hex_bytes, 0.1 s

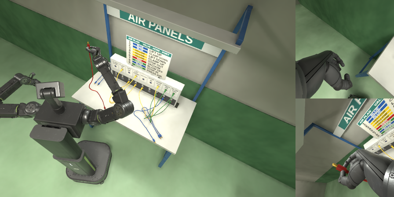R -319 679 867, -88 -8 47, 41 40 82, 4, tips 14 26 91, 15 46 93, 5 38 53, -8 37 46, -18 35 42. L -815 1167 909, 62 78 3, 57 -42 -71, 14, tips 14 -21 90, 14 -58 91, 5 -37 62, -8 -34 56, -18 -33 50. Base. Camera 2212, 8 81 58, 99 -10 0

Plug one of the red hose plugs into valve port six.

800800800800800800FFF800800800800800800800800800800800800800800800800800800800800800D39800800800800800800800800800800800800800800800800800800
